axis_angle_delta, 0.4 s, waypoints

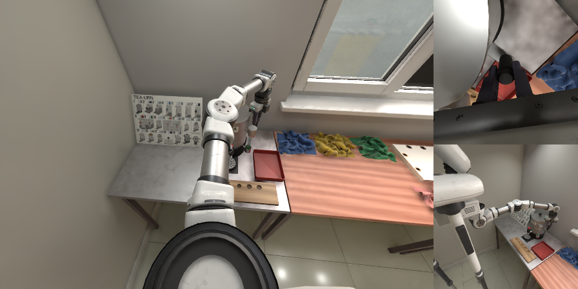R 876 -267 214, 0 0 -100, 64 -77 0, 23. Base. Camera 245 -5 745, 67 -6 -74, -8 -100 0

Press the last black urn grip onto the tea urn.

position: 0.0 0.0 -0.4; rotation: 0.62 0.78 -0.11 0.3; gripper: 0.0
